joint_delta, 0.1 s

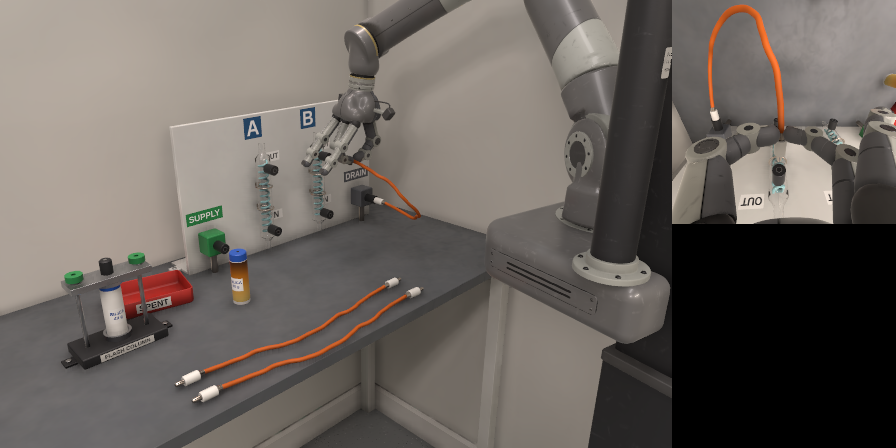R joints 20 38 36 87 -38 65 -100, 687 77 232, 9 9 -99, -22 97 7, 3, tips 0 -17 158, 30 115 165, 0 9 161, -30 117 163. Torso joints 784. Base. Camera -454 780 581, 81 -47 -35, -50 -86 -2

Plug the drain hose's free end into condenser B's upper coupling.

R483519490462489521501497t500504498i500506495m500493496r500499500
